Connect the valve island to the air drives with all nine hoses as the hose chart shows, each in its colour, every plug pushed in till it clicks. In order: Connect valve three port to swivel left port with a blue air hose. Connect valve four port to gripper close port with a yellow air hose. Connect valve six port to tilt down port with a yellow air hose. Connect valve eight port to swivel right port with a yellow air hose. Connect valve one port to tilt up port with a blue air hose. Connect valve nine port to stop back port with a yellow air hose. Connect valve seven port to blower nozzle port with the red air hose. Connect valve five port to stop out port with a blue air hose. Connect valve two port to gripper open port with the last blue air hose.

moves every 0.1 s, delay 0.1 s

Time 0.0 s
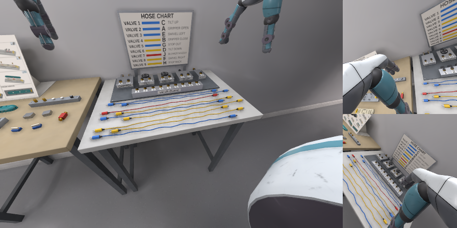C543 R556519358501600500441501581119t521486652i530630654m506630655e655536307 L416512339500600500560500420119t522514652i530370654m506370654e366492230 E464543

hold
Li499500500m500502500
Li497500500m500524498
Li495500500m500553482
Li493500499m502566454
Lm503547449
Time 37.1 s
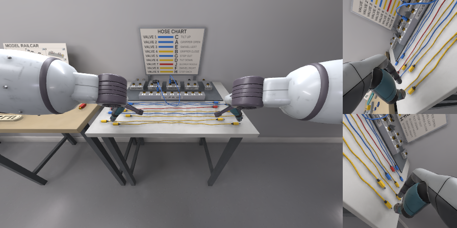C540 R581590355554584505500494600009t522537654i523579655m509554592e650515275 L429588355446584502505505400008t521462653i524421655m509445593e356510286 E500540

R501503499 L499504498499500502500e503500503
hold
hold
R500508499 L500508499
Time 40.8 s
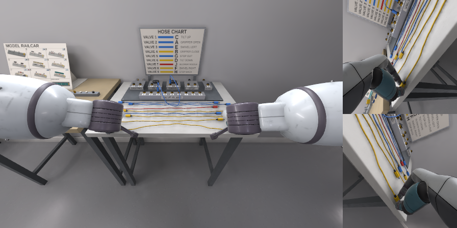C540 R577599342558581506500493600000t520545653i524573655m509555583e650520277 L424598342443582504500506400000t521454653i524427654m509445583e352516282 E500540

Rt500499500i500501500 L499502500t500501500i500499500
hold
Rt500499500i500501500 Lt500501500i500499500
Ri500501500 Lt500501500i500499500
Rt501497500i500504500 Lt500504500i499496500
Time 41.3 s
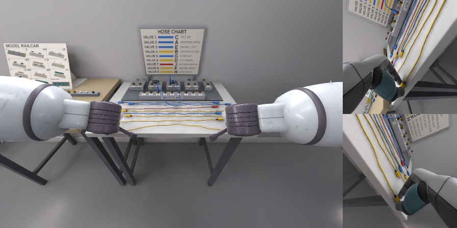C540 R577599341558582506500493600001t520544653i524574656m509555583e649520278 L424598342443582504501505400000t521456653i524426655m509445583e351516281 E500540

Rt501492500i499507500m500500503 Lt500505500i499495500
Rt501493500i499508500 Lt500503500i499495500
Rt501496500i499508500 Li499496500
Rm500500503 Li500497500
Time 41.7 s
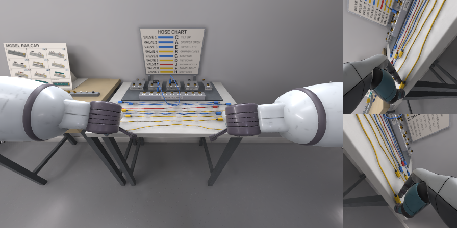C540 R576599341558582505500493600010t521537653i523579655m509555586e649520278 L424598342443582504501505400006t520460653i523422654m509445583e351516281 E500540

hold
R501502501499500500500m499500503
Rm499500503
Li499499501
Ri500502501m500500503
Ri500501501 Li500499501
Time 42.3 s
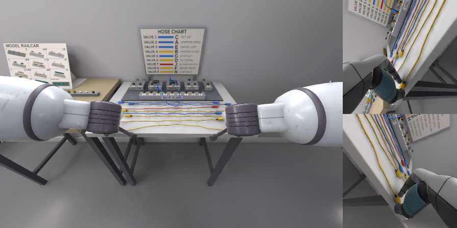C540 R576599341558582505500494600011t521537653i523581655m508555591e649520278 L424598342442582504501505400007t520460653i523421655m509445583e351516281 E500540

Rm500500502
R500503499503501498500 L501502499504500502500i500500501
R499503498507501495500i500500501 L502502498508499505500e510499512
R499503497510502493500i500499500 L503502497510498508500t500501500i500501500m500500502
R499503497512502491500i500498500e485504521 L504502497511498509500i500502499
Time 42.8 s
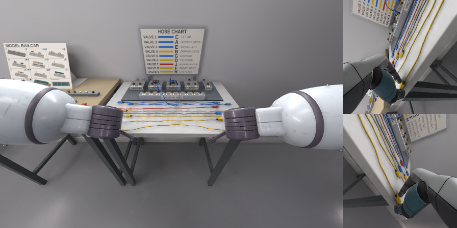C540 R576599341560579509501488599011t521537653i523582656m508555592e648520280 L424598341440579508501511401007t520460653i523420656m509445583e353515283 E500540

R498503496512502491500i500498499 L504503497512498509500t501502500m500501504
R497503496512502491500 L503503496513498509500m500502505
R497504497510502492500i500499500e481505522 L503503497511499507500m500502505e520503521
R496505498508501494500i500499500e473481527 L504504498508499506500m500501504e528485524
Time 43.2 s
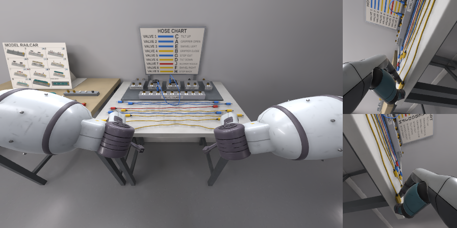C540 R576599339570569520501471596010t521537653i523580655m508555592e642523288 L425598340430569520501529404007t521462653i523422655m509446587e361517292 E500540

R498503498506501495500t500503500i500498500e462458529 L502503498505499505500t500499500i500502500m499499504e538466525
R501501498i500497499e471465519 L500501497t500498500e528472515
R501499497t501508498i501492498m500500498e489484506 L499499497501499501500t501491498i502510497m500499499e512487506
Rt500501500i500498500m500500501 Lt502483495i503517494m500500496
